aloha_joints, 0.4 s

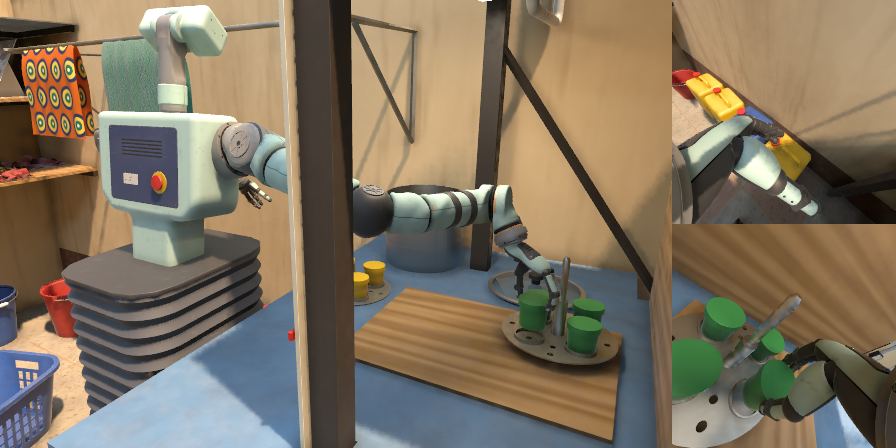R joints -19 70 29 75 68 -102 119, 204 -788 881, 0 0 -100, -41 -91 0, 52, tips 14 11 104, 18 76 107, 2 76 105. L joints 25 11 -30 132 49 -143 172, 435 80 929, 44 -57 -70, -47 -81 36, 81, tips 13 10 103, 18 -89 104, 3 -90 105. Torso joints 247. Base. Camera -728 -906 1298, 82 50 -29, 52 -86 -2
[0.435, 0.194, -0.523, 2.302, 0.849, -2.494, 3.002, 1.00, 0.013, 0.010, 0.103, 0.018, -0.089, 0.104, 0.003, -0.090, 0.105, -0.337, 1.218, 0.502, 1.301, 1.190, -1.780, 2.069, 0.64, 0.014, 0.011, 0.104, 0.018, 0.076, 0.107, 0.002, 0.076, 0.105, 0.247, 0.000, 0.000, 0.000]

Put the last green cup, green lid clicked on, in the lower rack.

[0.436, 0.194, -0.524, 2.302, 0.849, -2.493, 3.002, 1.00, 0.013, 0.010, 0.103, 0.018, -0.089, 0.104, 0.003, -0.090, 0.105, -0.325, 1.203, 0.478, 1.300, 1.168, -1.763, 2.076, 0.46, 0.016, 0.049, 0.092, 0.017, 0.055, 0.106, 0.003, 0.057, 0.102, 0.247, 0.000, 0.000, 0.000]
